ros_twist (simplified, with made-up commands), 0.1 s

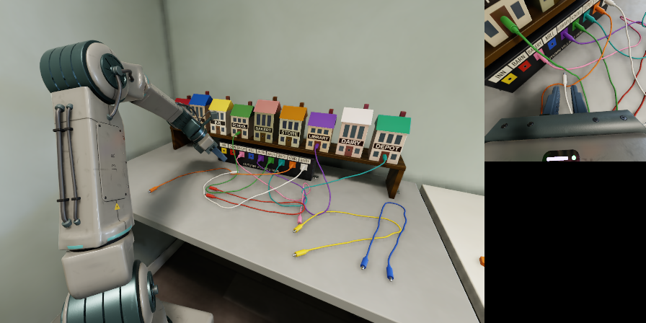R 617 -16 87, 37 -53 -77, -82 -58 0, 20. Base. Camera -112 -253 430, 88 19 -43, 21 -98 1

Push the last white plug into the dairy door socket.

twist: {linear: {x: 0.051, y: -0.035, z: -0.086}, angular: {x: -0.02, y: 0.02, z: -0.57}}
gripper: {position: 0.020}
cmd_vel: {linear: {x: 0.000, y: 0.000}, angular: {z: 0.00}}
